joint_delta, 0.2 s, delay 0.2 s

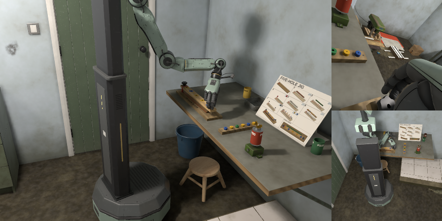R joints 27 20 71 -34 -110 116, 438 -319 92, -2 -1 -100, -86 -51 3, 56, tips 19 19 149, 31 93 150, 8 94 150, -14 48 80. Torso joints 828. Base. Camera -721 -1588 854, 48 76 -43, 85 -53 2

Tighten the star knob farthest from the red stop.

R495364686464700148499t500500500i500500500m500500500r500500500 B500500500
